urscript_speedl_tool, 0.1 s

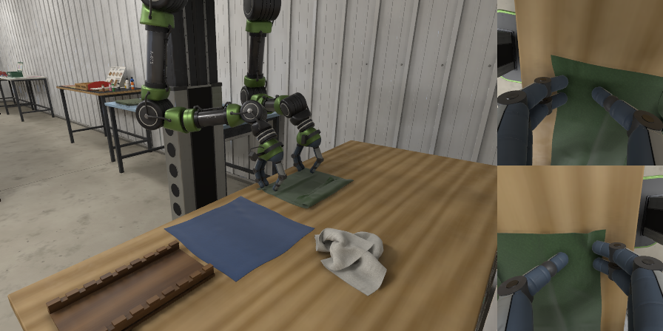R 64 403 933, -1 100 1, -73 -2 69, 29, tips 0 -23 145, 12 23 146, -12 23 146. L 211 403 1086, -1 100 1, 78 2 -62, 29, tips 0 23 145, 12 -23 146, -12 -23 146. Base. Camera 1279, 0 34 94, 100 1 0

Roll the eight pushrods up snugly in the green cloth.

speedl(in_tool([0.002, -0.013, -0.001, 0.00, 0.00, 0.00]), a=5) # right
rq_move(212) # right
set_thumb([0.000, 0.012, -0.009]) # right
set_index([0.000, 0.000, 0.000]) # right
set_middle([0.000, 0.000, 0.000]) # right
speedl(in_tool([-0.003, 0.013, -0.001, 0.00, 0.00, 0.00]), a=5) # left
rq_move(212) # left
set_thumb([0.000, -0.013, -0.008]) # left
set_index([0.000, 0.000, 0.000]) # left
set_middle([0.000, 0.000, 0.000]) # left
set_base([0.000, 0.000, 0.00])
